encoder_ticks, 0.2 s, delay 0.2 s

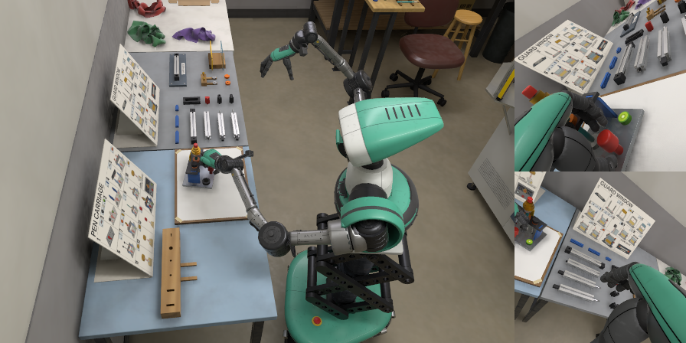R joints 125 94 -71 105 -87 97 -168, 404 -459 328, 0 1 -100, 100 0 0, 96, tips 15 -12 123, 21 106 124, 4 106 125, -13 107 122, -28 104 102. L joints 79 7 -74 73 46 -44 25, 624 -167 56, 22 -22 -95, -68 66 -31, 40, tips 15 -19 125, 24 -75 125, 7 -74 125, -10 -40 66, -22 -39 59. Torso joints 201. Base. Camera 380 971 1286, 3 -68 -73, -99 -12 6
3474,3112,1244,3246,1059,3154,140,96,15,-12,123,21,106,124,4,106,125,-13,107,122,-28,104,102,2951,2131,1210,2877,2568,1549,2335,40,15,-19,125,24,-75,125,7,-74,125,-10,-40,66,-22,-39,59,201,0,0,2048

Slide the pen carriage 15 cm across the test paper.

3474,3112,1244,3246,1059,3153,140,96,15,-12,123,21,106,124,4,106,125,-13,107,122,-28,104,102,2944,2124,1207,2863,2561,1560,2334,39,15,-21,125,24,-74,125,7,-72,125,-10,-40,66,-21,-39,60,201,0,0,2048
